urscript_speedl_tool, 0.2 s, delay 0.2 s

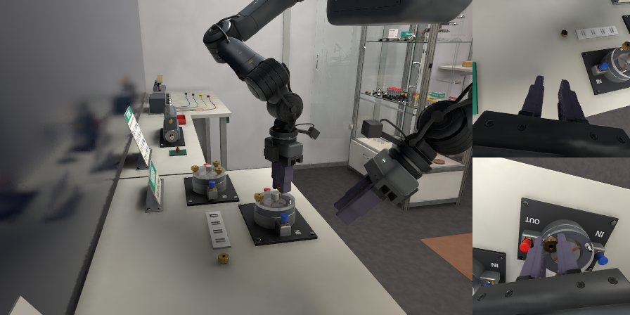R 114 365 832, 0 100 1, 55 0 -84, 21. L 190 293 554, -66 74 11, 17 1 99, 26. Base. Camera 1299, 0 33 95, 100 1 0

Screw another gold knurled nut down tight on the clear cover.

speedl(in_tool([-0.005, -0.005, 0.008, -0.02, 0.00, 0.22]), a=5) # right
rq_move(156) # right
speedl(in_tool([0.000, 0.000, 0.000, 0.00, 0.00, 0.00]), a=5) # left
rq_move(185) # left
set_base([0.000, 0.000, 0.00])
